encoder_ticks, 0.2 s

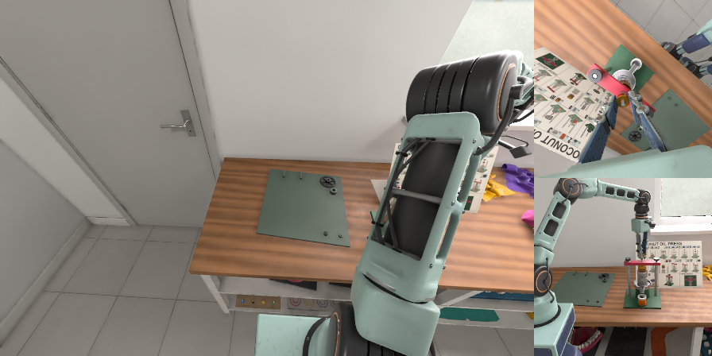R joints 16 43 -42 73 28 75 71, 472 -380 280, 0 0 -100, -78 63 0, 26. Torso joints 399. Base. Camera 1 139 738, 70 4 -71, 6 -100 0
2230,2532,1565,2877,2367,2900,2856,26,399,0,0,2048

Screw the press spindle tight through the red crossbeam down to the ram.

2193,2556,1494,2879,2420,2916,3164,17,399,0,0,2048
